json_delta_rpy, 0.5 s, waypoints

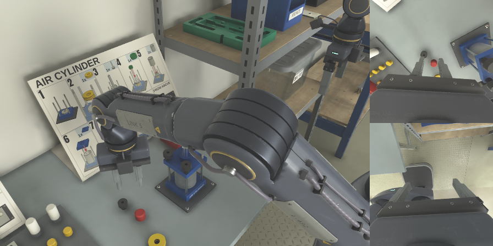R 329 -235 207, 0 0 -100, 0 -100 0, 110. L 566 324 85, 0 0 -100, -58 -82 0, 36. Base. Camera 141 588 650, 53 -58 -62, -74 -67 -1

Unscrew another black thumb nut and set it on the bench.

{"right": {"position": {"x": 0.3, "y": 0.1, "z": 0.0}}, "left": {"position": {"x": -16.8, "y": -48.0, "z": 65.0}, "rotation": {"roll": 0.0, "pitch": 0.0, "yaw": -67.9}, "grip": 0.28}, "base": {"forward": -0.1, "left": 0.0, "turn_left": 0.0}}
